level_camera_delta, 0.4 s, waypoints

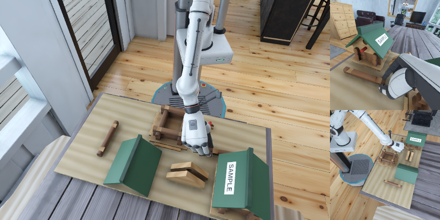R 196 833 462, 44 89 -10, -22 0 -98, 5, tips 22 47 176, 23 85 178, 9 62 97, -14 57 87, -30 57 78. Base. Camera 872, 0 77 64, 100 0 0

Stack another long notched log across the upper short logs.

R505501520500500500495t501513497i502488497m500500493r499502493l499502495 B500500500
